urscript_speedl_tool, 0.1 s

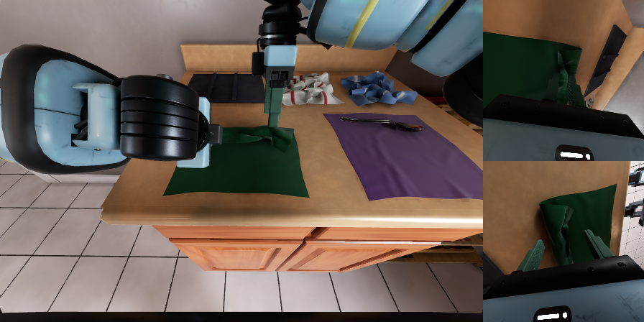R 65 198 314, 0 96 -26, -3 -26 -96, 79. L -79 243 286, 0 70 72, 4 -71 70, 18. Base. Head 0 49. Camera 1167, 0 75 66, 100 0 0

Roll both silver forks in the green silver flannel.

speedl(in_tool([0.000, 0.000, 0.000, 0.00, 0.00, 0.00]), a=5) # right
rq_move(72) # right
speedl(in_tool([-0.001, -0.008, -0.006, 0.00, 0.00, 0.00]), a=5) # left
rq_move(214) # left
set_base([0.000, 0.000, 0.00])
set_head([0.00, 0.00])
